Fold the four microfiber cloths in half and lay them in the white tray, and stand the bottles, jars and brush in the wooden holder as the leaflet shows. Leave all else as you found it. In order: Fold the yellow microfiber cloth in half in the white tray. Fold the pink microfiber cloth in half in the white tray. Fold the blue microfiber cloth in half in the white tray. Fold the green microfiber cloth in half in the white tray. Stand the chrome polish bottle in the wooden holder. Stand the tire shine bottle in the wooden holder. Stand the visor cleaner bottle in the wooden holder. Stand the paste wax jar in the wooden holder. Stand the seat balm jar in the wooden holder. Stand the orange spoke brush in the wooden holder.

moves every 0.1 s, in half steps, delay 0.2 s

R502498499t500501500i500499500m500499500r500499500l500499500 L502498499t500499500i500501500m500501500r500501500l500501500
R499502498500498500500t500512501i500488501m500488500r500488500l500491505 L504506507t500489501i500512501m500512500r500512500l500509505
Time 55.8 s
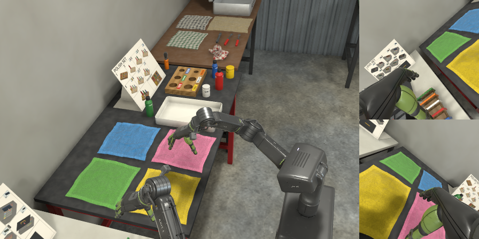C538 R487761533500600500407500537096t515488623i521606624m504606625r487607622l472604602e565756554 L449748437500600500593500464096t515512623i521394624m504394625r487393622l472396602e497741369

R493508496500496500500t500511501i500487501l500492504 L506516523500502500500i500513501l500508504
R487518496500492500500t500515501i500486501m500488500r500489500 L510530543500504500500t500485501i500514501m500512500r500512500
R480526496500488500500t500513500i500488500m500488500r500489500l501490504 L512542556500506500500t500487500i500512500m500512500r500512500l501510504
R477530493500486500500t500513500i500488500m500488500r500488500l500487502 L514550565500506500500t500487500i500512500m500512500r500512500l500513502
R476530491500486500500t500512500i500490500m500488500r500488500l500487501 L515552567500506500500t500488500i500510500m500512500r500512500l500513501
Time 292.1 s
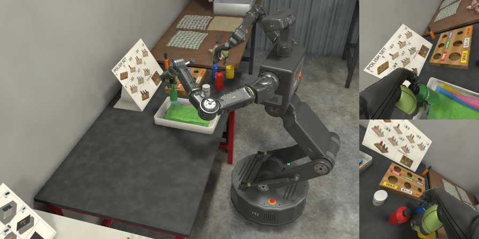C538 R545756717500600500420500560042t514518625i521576626m504575625r488574622l472576609e606703767 L473759658500600500555500417033t515482624i524432625m507435625r490457556l478458551e519738575

Rt501479497m502524499r502479454l506468456
Ri501511498r501491468l502485462
Rl500498477
Rr500500497l500501492
Rr500500495l501500496
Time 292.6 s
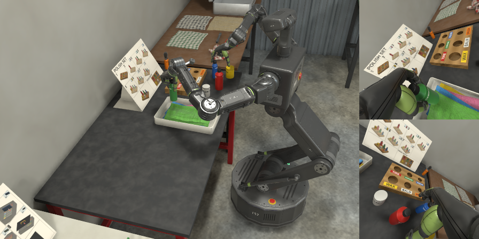C538 R545756717500600500420500560096t515489623i523605624m506606626r490540572l479539565e606703767 L473759658500600500555500417033t515482624i524432625m507435625r490457556l478458551e519738575

Rr500500498
Rr500500498l500500499
Rr500500499
hold
Lt502485497
Rr500500499
hold
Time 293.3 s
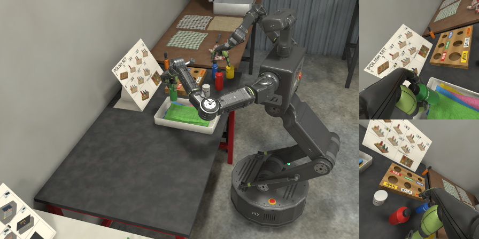C538 R545756717500600500420500560096t515488623i523604625m506607625r490540567l478539559e606703767 L473759658500600500555500417033t515482624i524432625m507435625r490457556l478458551e519738575

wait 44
Lt500485498
hold
hold
hold
hold
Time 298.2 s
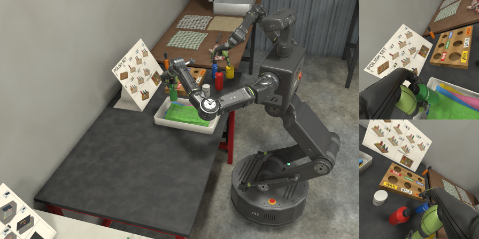C538 R545756717500600500420500560096t515488623i523604625m506607625r490540566l478539559e606703767 L473759658500600500555500417033t515482625i524432625m507435625r490457556l478458551e519738575

hold
hold
hold
hold
hold
hold
Lt502485497
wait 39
Lt503485497
hold
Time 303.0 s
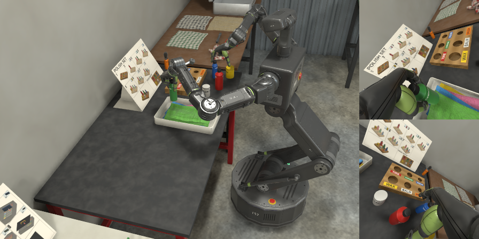C538 R545756717500600500420500560096t515488623i523604625m506607625r490540566l478539559e606703767 L473759658500600500555500417033t515482624i524432625m507435625r490457556l478458551e519738575

hold
hold
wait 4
Lt500485497
R502500501t500510502i500495501m500493500
R499506498i500495501m500489500
